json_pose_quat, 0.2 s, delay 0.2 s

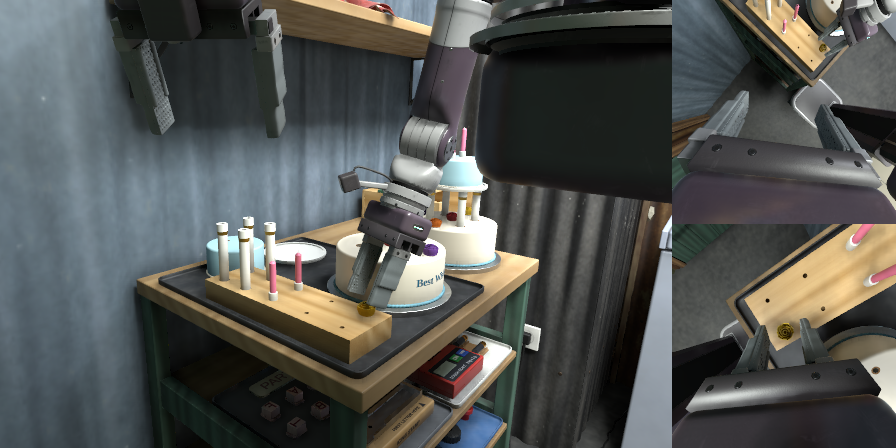R 353 -7 73, 13 37 -92, 94 -34 0, 44. L 342 236 312, 23 -35 -91, -83 -55 0, 94. Base. Camera -9 472 323, 64 -73 -25, -75 -67 2
{"right": {"position": [0.353, -0.007, 0.073], "rotation": [0.117, -0.801, -0.563, -0.165], "gripper": 0.044}, "left": {"position": [0.342, 0.236, 0.312], "rotation": [0.103, 0.860, -0.461, 0.191], "gripper": 0.094}, "base": [0.000, 0.000, 0.000]}

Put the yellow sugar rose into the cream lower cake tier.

{"right": {"position": [0.355, -0.003, 0.057], "rotation": [0.118, -0.802, -0.563, -0.163], "gripper": 0.038}, "left": {"position": [0.343, 0.237, 0.312]}}
